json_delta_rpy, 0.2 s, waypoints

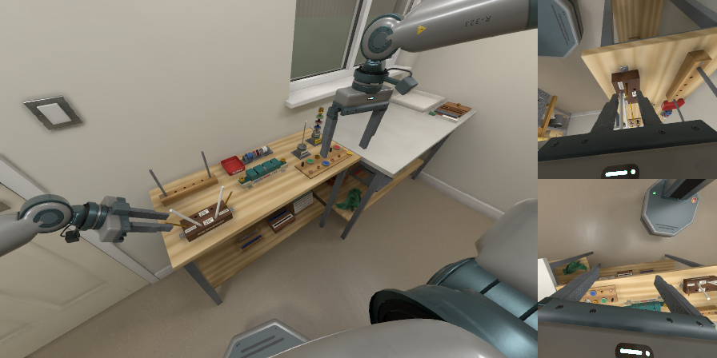R 478 -384 324, 0 0 -100, 0 100 0, 128. L 552 189 110, 19 -63 -75, 96 28 1, 42. Camera 132 -27 630, 68 -23 -70, -33 -94 0

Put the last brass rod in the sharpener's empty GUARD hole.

{"right": {"position": {"x": -0.1, "y": 0.3, "z": 0.2}, "rotation": {"roll": 0.1, "pitch": 0.0, "yaw": -0.2}}, "left": {"position": {"x": -14.3, "y": 47.4, "z": 91.1}, "rotation": {"roll": 0.0, "pitch": 0.7, "yaw": 0.4}}}
